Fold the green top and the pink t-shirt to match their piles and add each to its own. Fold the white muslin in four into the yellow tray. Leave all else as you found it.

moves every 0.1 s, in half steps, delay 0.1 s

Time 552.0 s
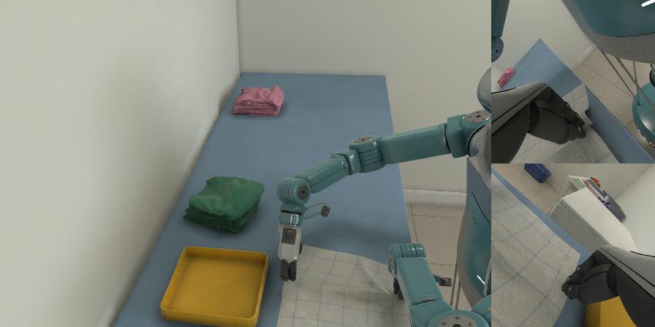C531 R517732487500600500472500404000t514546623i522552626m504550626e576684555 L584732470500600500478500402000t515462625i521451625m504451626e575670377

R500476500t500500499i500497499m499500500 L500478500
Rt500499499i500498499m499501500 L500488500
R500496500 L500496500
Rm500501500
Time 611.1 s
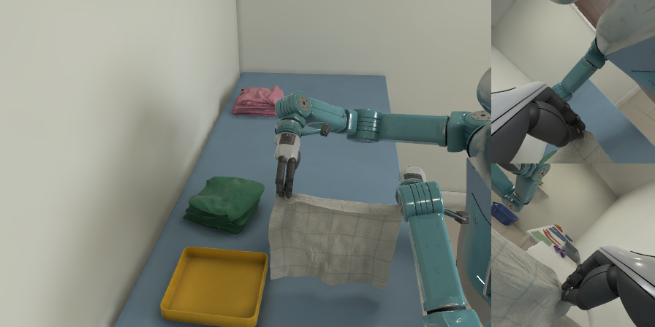C531 R513667481490591459477458412000t514538624i521550625m504548625e573665559 L579667468507589544485545412000t512461624i521457623m508451624e581676369

R500526510504500501500 L504526511489500501500
R505534535 L508532535489500501500
R506538543 L509534543490500500500
R506538543 L510538544490500500500
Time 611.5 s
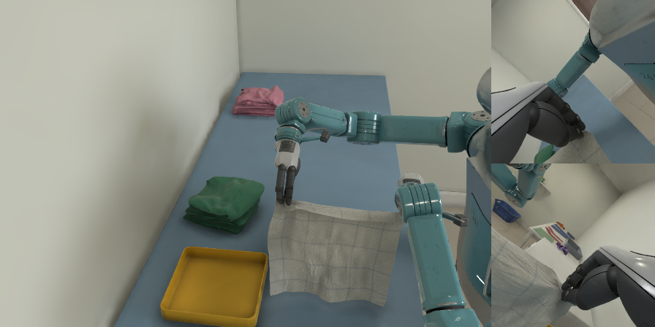C531 R514674487490591461477460411000t514538624i521550625m504548625e575669562 L580674474507593537484537409000t512461624i521456623m508451624e578676373

R505538545503500500500 L509538546492500501500
R506538546504500498500 L510538544492500501500
R508538545504500498500e521512532 L510538544492500501500
R506540543504500498500 L510540544493500502500
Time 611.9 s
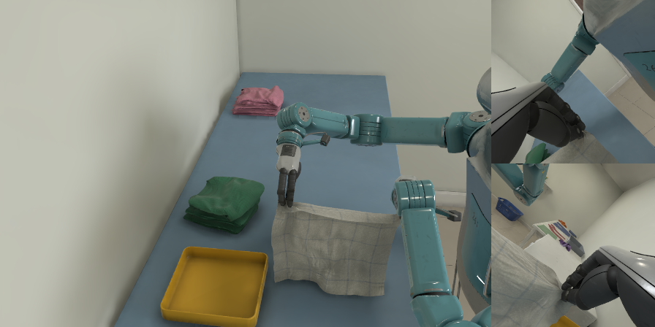C531 R516682495491593463476462411000t514538624i521550625m504548625e579673568 L582682482506595531484532406000t512461624i521456623m508451624e575677381

R506538541504500501500 L510538542493500502500
R504526527 L507524526
L504510511
L503502503
